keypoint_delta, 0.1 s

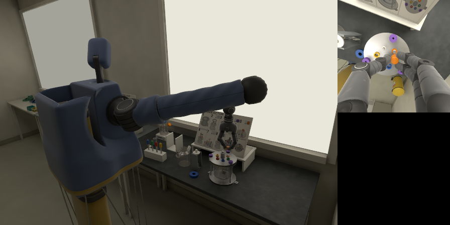R 350 713 1305, -1 100 0, 90 1 -43, 9, tips 0 -17 176, 15 15 178, -15 13 177. Base. Camera 954, -2 33 95, 100 6 0

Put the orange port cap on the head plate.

R500505501508500495492500504t500509497i500492497m500494497 B500500500
